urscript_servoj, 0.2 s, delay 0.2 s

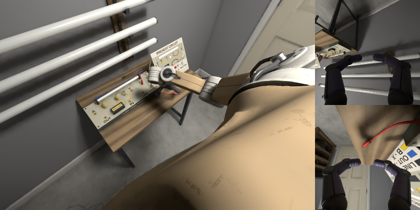R joints 25 28 -27 69 -18 -96 35, 400 -491 822, -5 -62 -79, 100 -7 -1, 29, tips 0 -23 130, 0 22 131. L joints 12 98 -38 139 -25 -22 5, 344 349 1011, 58 -27 -77, 42 91 0, 24, tips 0 21 130, 0 -20 130. Torso joints 587. Base. Head -42 56. Camera 69 -47 1445, 41 -38 -83, -67 -74 0
servoj([0.4439, 0.4828, -0.4697, 1.2099, -0.3203, -1.6670, 0.6118]) # right
rq_move(196) # right
set_thumb([0.000, -0.023, 0.130]) # right
set_index([0.000, 0.022, 0.131]) # right
servoj([0.2029, 1.7056, -0.6550, 2.4261, -0.4374, -0.3886, 0.0787]) # left
rq_move(206) # left
set_thumb([0.000, 0.021, 0.130]) # left
set_index([0.000, -0.020, 0.130]) # left
set_torso([0.587])
set_base([0.000, 0.000, 0.0000])
set_head([-0.7339, 0.9757])

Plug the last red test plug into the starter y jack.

servoj([0.4580, 0.4793, -0.5112, 1.1490, -0.2971, -1.6207, 0.6362]) # right
servoj([0.2030, 1.7043, -0.6539, 2.4249, -0.4391, -0.3879, 0.0788]) # left
rq_move(207) # left
set_index([0.000, -0.020, 0.131]) # left
set_base([0.000, 0.000, 0.0002])
set_head([-0.7328, 0.9756])
